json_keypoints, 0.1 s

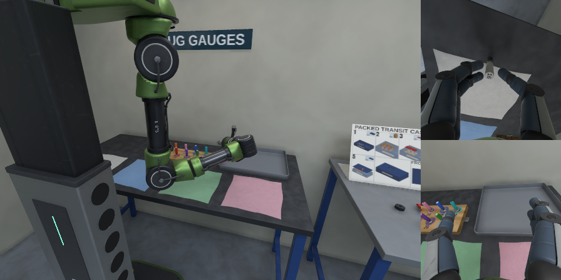R 456 -399 180, 93 7 -37, 8 -100 0, 126, tips 0 -75 146, 12 74 147, -12 74 147. L 332 535 60, 0 0 -100, 98 19 0, 25, tips 0 21 145, 12 -21 146, -12 -20 146. Base. Camera -465 -545 577, 89 26 -38, 28 -96 1
{"right": {"points": [344.8, -407.9, 224.4, 450.4, -326.4, 180.3, 461.9, -472.0, 180.5], "thumb": [0.0, -74.9, 145.6], "index": [11.5, 73.7, 146.7], "middle": [-11.5, 73.7, 146.7]}, "left": {"points": [331.5, 534.5, 179.9, 353.6, 538.9, 59.9, 309.8, 530.2, 59.9], "thumb": [0.0, 21.2, 145.2], "index": [11.5, -21.0, 146.1], "middle": [-11.5, -20.1, 146.3]}, "base": [0.0, 0.0, 0.000]}

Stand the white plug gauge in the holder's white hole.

{"right": {"index": [11.5, 73.6, 146.8]}, "left": {"points": [331.5, 534.5, 179.9, 350.1, 538.2, 59.9, 313.2, 530.9, 59.9], "thumb": [0.0, 17.2, 145.2], "index": [11.5, -17.9, 146.1], "middle": [-11.5, -16.0, 146.3]}, "base": [-0.1, 0.1, 0.000]}
